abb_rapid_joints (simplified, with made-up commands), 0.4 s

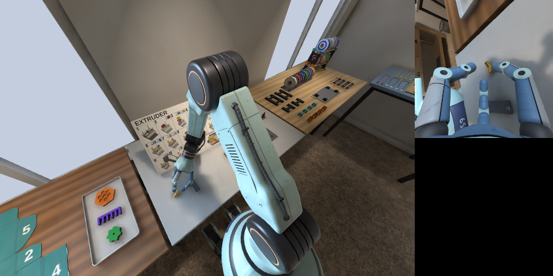R joints 3 34 119 50 60 16, 298 145 827, -35 67 -65, 31 -57 -76, 34, tips 0 -25 146, 21 13 147, -22 12 146. Torso joints 221. Base. Head -36 51. Camera 37 165 1463, 51 -37 -78, -59 -81 0
MoveAbsJ [3.2,33.5,119.4,49.5,60.0,15.9], v10, fine, tool0;
g_MoveTo 33.8;
Set_thumb [0.0,-24.8,146.4];
Set_index [21.2,12.5,146.7];
Set_middle [-21.8,12.4,146.3];
Set_torso [220.7];
Set_base [0.0,0.0,0.0];
Set_head [-36.1,51.1];

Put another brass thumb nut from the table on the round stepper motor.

MoveAbsJ [2.0,35.2,119.9,51.3,58.5,15.2], v50, fine, tool0;
g_MoveTo 27.1;
Set_thumb [0.0,-21.8,145.9];
Set_index [18.2,10.5,145.7];
Set_middle [-18.3,10.9,145.8];
Set_head [-36.0,51.1];
